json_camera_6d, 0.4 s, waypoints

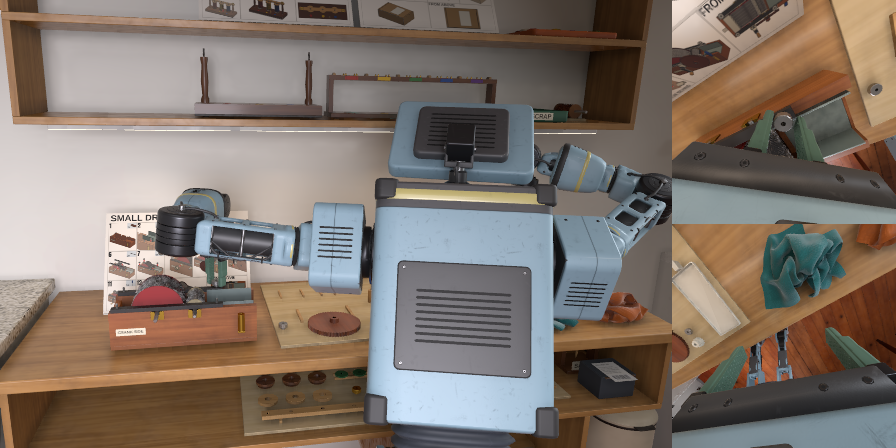R 486 29 1505, -2 97 24, 99 5 -9, 110. L -327 154 1546, -3 97 25, 86 15 -48, 30. Base. Camera 654, 2 -97 -24
{"right": {"position": [0.486, 0.029, 1.505], "rotation": [0.098, -0.234, 0.967, 0.995, 0.046, -0.090], "gripper": 0.110}, "left": {"position": [-0.327, 0.154, 1.546], "rotation": [0.501, -0.201, 0.842, 0.865, 0.146, -0.480], "gripper": 0.030}, "base": [0.000, 0.000, 0.000]}

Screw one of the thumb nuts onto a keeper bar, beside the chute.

{"right": {"position": [0.486, 0.029, 1.505], "rotation": [0.098, -0.234, 0.967, 0.995, 0.046, -0.090], "gripper": 0.110}, "left": {"position": [-0.326, 0.154, 1.546], "rotation": [0.530, -0.197, 0.825, 0.848, 0.153, -0.508], "gripper": 0.019}, "base": [0.000, 0.000, 0.000]}
